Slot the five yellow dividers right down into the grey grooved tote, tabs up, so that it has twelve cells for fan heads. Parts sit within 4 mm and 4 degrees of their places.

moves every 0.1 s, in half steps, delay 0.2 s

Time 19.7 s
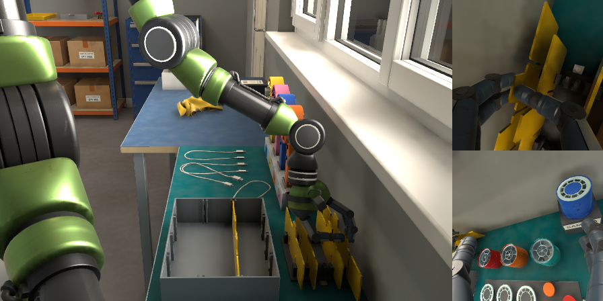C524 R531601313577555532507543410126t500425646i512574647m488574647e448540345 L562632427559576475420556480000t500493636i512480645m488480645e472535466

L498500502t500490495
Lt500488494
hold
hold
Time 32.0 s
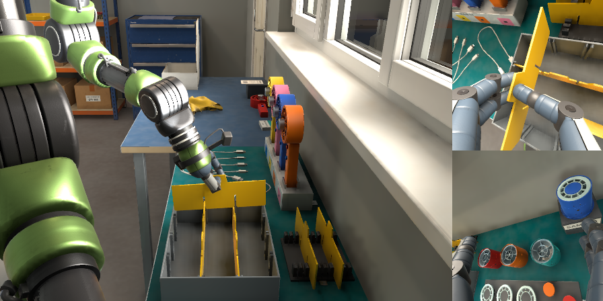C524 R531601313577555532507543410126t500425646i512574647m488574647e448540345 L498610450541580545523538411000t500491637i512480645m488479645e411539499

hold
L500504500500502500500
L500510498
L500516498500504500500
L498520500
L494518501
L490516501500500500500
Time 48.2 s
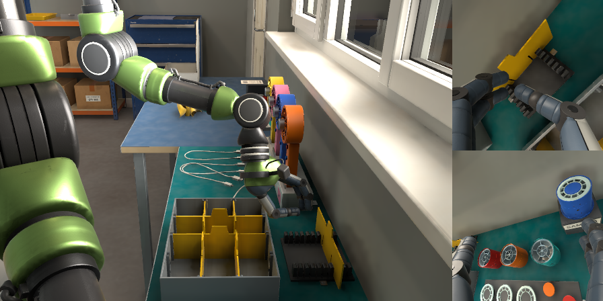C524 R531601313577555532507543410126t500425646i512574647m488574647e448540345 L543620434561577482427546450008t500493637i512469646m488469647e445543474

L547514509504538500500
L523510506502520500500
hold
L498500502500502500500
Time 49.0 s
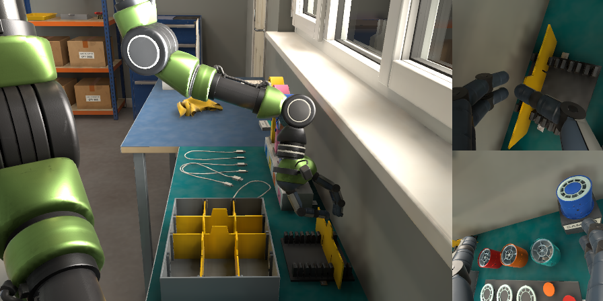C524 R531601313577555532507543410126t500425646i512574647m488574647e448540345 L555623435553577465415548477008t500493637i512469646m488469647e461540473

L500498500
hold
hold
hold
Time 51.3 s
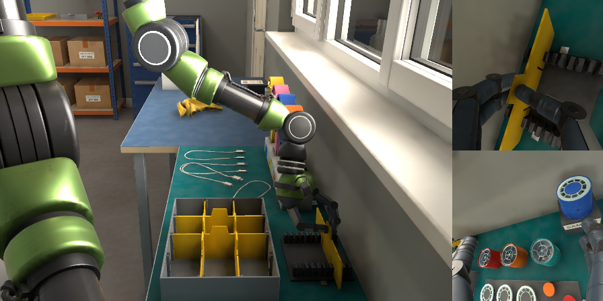C524 R531601313577555532507543410126t500425646i512574647m488574647e448540345 L556632435553577465415548477000t500494636i512481645m488481645e467537472

Lt500487493
hold
hold
L498480502
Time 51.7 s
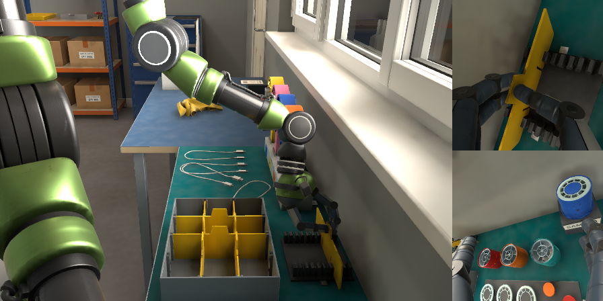C524 R531601313577555532507543410126t500425646i512574647m488574647e448540345 L555632435553577465415548477000t500492636i512479645m488479645e467537471

L498458502
L496418500
L488392497500492500500
L462390486498474498500
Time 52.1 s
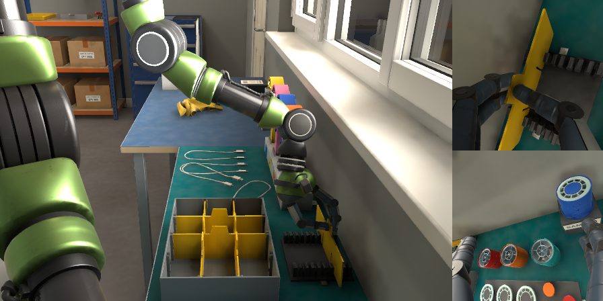C524 R531601313577555532507543410126t500425646i512574647m488574647e448540345 L555628435553577465415548477000t500491636i512479645m488479645e463539472

L433410472496454500500
L414442464496440500500
L410466463494434501500
L408484463494432501500
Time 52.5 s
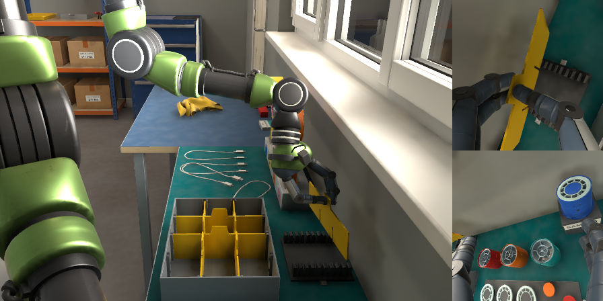C524 R531601313577555532507543410126t500425646i512574647m488574647e448540345 L549610432558577475421547461000t500491636i512479645m488479645e445543474

L410494463494432501500
L410498465494432501500
L412500466494432501500
L412500466494432501500
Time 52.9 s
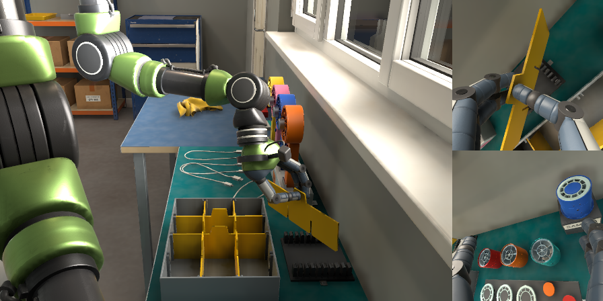C524 R531601313577555532507543410126t500425646i512574647m488574647e448540345 L533607426564577499443546431000t500491636i512479645m488479645e431544479

L414498466494432501500
L414500466494432501500
L414500468492432499500
L417504470492432499500
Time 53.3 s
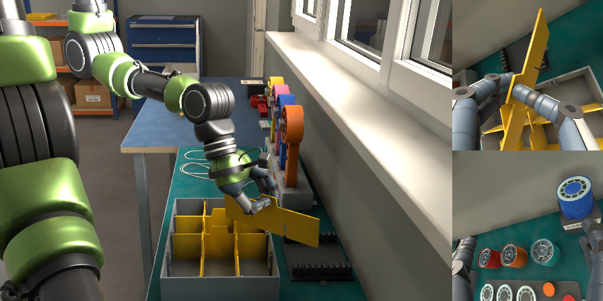C524 R531601313577555532507543410126t500425646i512574647m488574647e448540345 L518607420559578522476543413000t500491636i512479645m488479645e428544482

L421506472494436501500
L438510478496448500500
L454512486496462500500
L473510495
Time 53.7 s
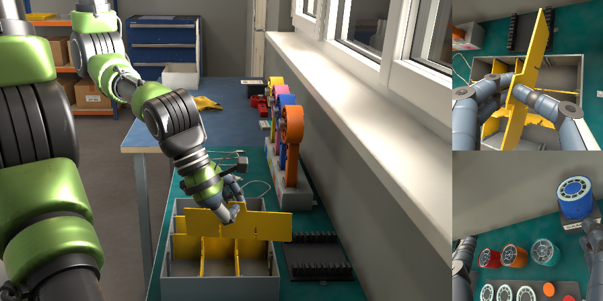C524 R531601313577555532507543410126t500425646i512574647m488574647e448540345 L503608415547579540512540409000t500491636i512479645m488479645e431544480

L488504499498490502500
hold
L498500502
L498500502500500500500
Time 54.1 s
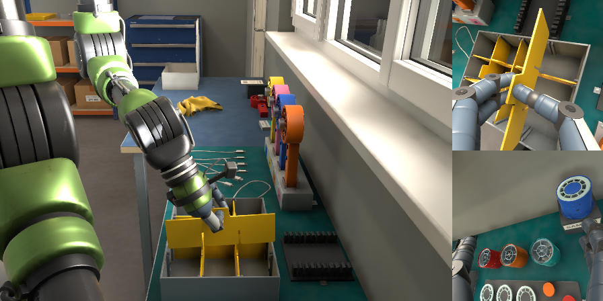C524 R531601313577555532507543410126t500425646i512574647m488574647e448540345 L499610413541579545523539411000t500491636i512479645m488479645e432544479

L498502502
L496508502500502500500
L496516504500504500500
L496522504500504500500
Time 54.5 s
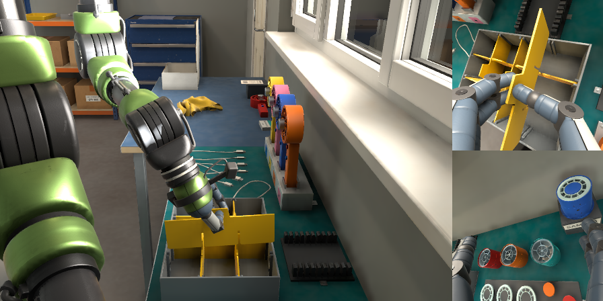C524 R531601313577555532507543410126t500425646i512574647m488574647e448540345 L499610413541580545523539411000t500491636i512479645m488479645e432544479

L496522502
L494520501
L490516501
L494514501500502502500
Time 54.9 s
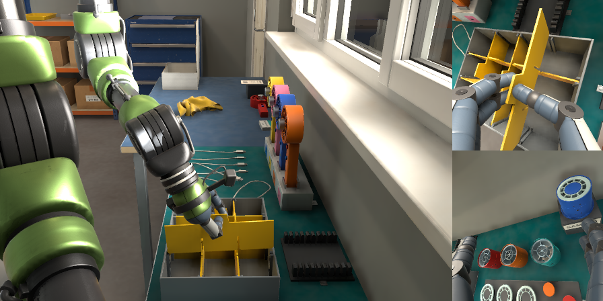C524 R531601313577555532507543410126t500425646i512574647m488574647e448540345 L499614414541579545522539411000t500491636i512479645m488479645e432544479

L498516502499502506500
L504522502499500508500
L506530501499500508500
L504542502
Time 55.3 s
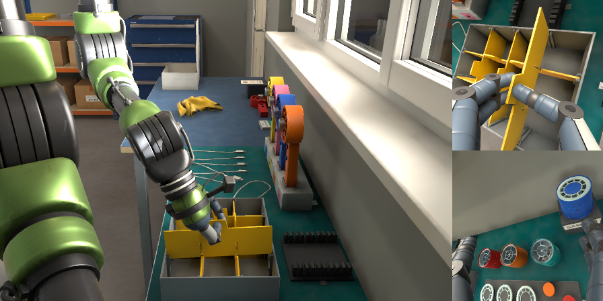C524 R531601313577555532507543410126t500425646i512574647m488574647e448540345 L498618414539581544520539410000t500491636i512479645m488479645e433544478

L502550502
L500556502500500502500
L500554502
L498544502
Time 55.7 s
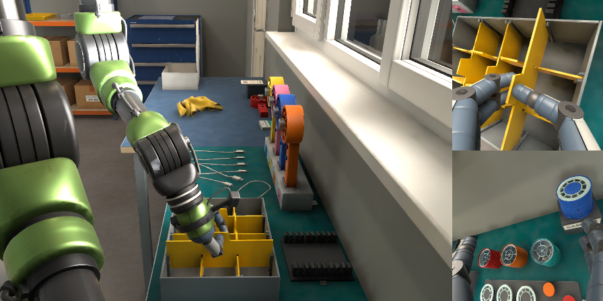C524 R531601313577555532507543410126t500425646i512574647m488574647e448540345 L499626414537582544519540410000t500491636i512479645m488479645e435544475

L498532502
hold
hold
hold
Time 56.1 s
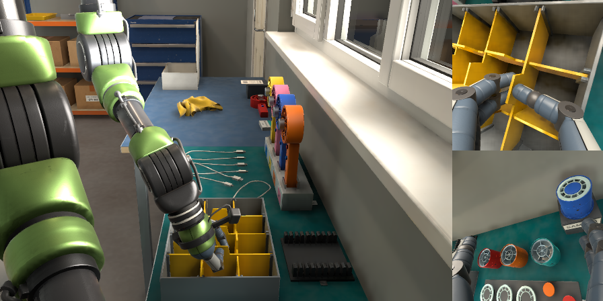C524 R531601313577555532507543410126t500425646i512574647m488574647e448540345 L499633414537582544519540410000t500491636i512479645m488479645e436544472

Lt500502501i500493500m500493500
Lt500503502i500485502m500485502
L498502502t500504503i500484502m500484502
Lt500505504i500483502m500483502
Lt500502501i500485500m500486500
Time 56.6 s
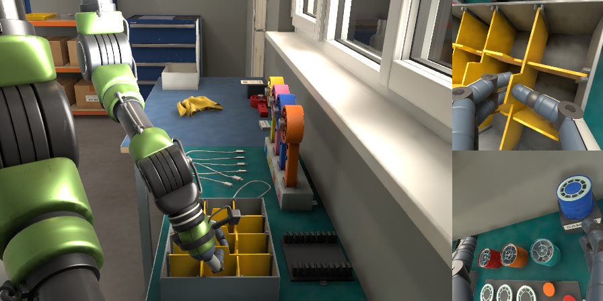C524 R531601313577555532507543410126t500425646i512574647m488574647e448540345 L499633413537582544519540410005t500492637i512470646m488470646e436544472

Li500487499m500487499
Lt500500499i500492499
Lt500501500
Lm500498500
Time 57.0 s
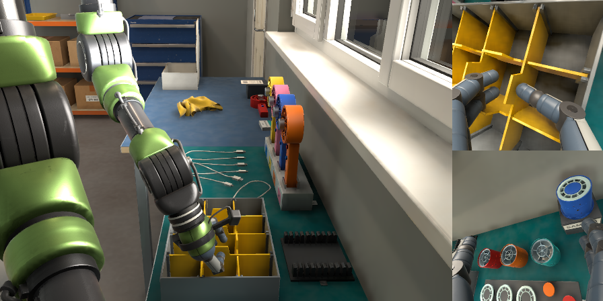C524 R531601313577555532507543410126t500425646i512574647m488574647e448540345 L499633414537582544519540410025t500495639i512453647m488453647e436544472

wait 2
L498484498
L498466496
L498430496
L498400500500500496500
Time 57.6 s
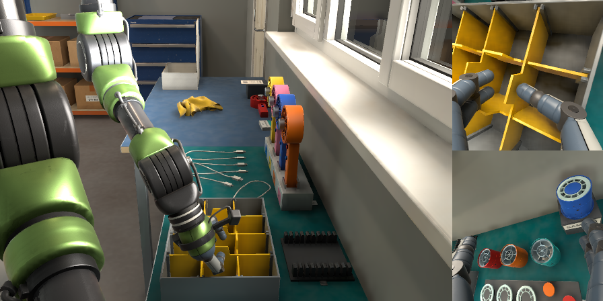C524 R531601313577555532507543410126t500425646i512574647m488574647e448540345 L499632413537582544519540410028t500496639i512451646m488450646e436544473

L496386504501500488500
L497394506502500478500
L495430507501500474500
L496464504502500476500
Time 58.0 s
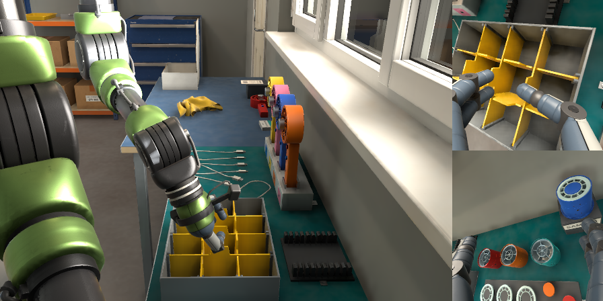C524 R531601313577555532507543410126t500425646i512574647m488574647e448540345 L499615413540580544520539410028t500496639i512451646m488450646e432544479

L496490504500500484500
hold
hold
hold
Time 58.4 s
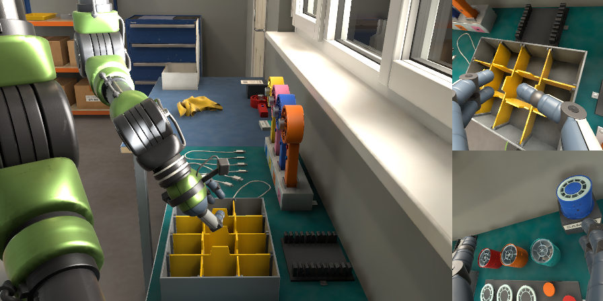C524 R531601313577555532507543410126t500425646i512574647m488574647e448540345 L499608413550574544525536410028t500496639i512451646m488450646e431544481

hold
hold
hold
L496498502
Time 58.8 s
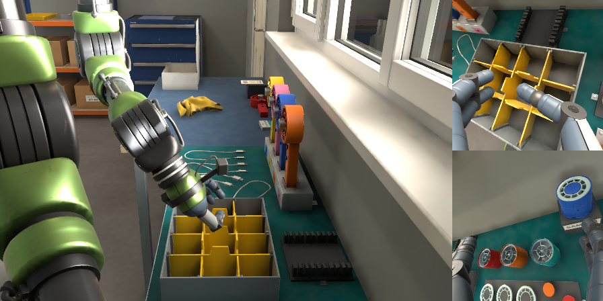C524 R531601313577555532507543410126t500425646i512574647m488574647e448540345 L499608414550574544525536410028t500496639i512451646m488450646e431544482

hold
hold
hold
hold
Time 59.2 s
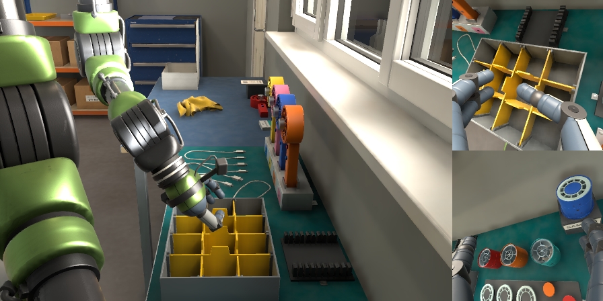C524 R531601313577555532507543410126t500425646i512574647m488574647e448540345 L499608414550574544525536410028t500496639i512451646m488450646e431544482

done
